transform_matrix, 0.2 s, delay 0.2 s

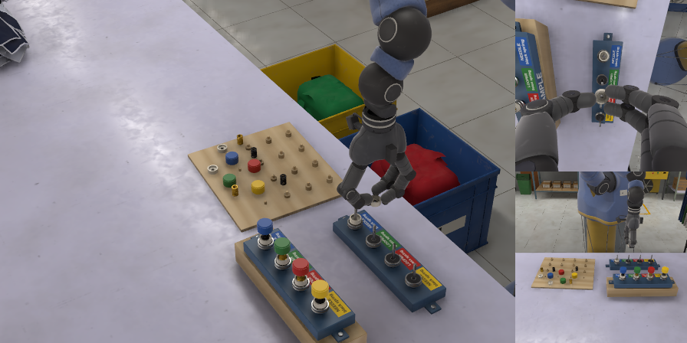R 621 -473 1048, 0 0 -100, -78 63 0, 12, tips 0 -19 159, 15 15 160, -15 15 161. Base. Camera 1848 -162 2124, -71 -32 -62, -38 92 -4
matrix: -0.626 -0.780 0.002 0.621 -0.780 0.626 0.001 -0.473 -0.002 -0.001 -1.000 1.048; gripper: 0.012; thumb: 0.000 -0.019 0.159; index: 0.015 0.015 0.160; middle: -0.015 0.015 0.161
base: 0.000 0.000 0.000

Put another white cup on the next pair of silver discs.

matrix: -0.619 -0.785 -0.002 0.619 -0.785 0.619 0.007 -0.471 -0.004 0.006 -1.000 1.008; gripper: 0.000; thumb: 0.000 -0.017 0.158; index: 0.015 0.013 0.160; middle: -0.015 0.013 0.160
